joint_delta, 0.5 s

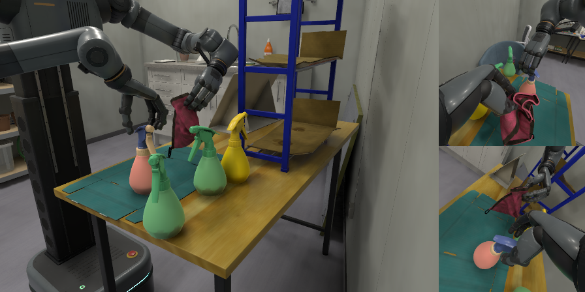R joints 36 42 -43 109 74 -68 -28, 509 -39 192, -2 1 -100, 12 99 0, 50, tips 17 12 124, 26 78 125, 6 80 124, -16 80 121. L joints 26 59 -31 104 105 -60 -3, 508 143 221, -43 -47 -77, -74 67 0, 2, tips 13 -29 123, 23 -46 123, 6 -48 125, -12 -46 120. Torso joints 729. Base. Camera 1148 -534 413, -58 75 -34, 79 61 -1

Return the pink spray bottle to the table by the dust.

R488491486482486519483485t500507500i500492500m500492500r500491500 L500500500500500500500498t505484496i499508496m500506496r500500500 B500500500
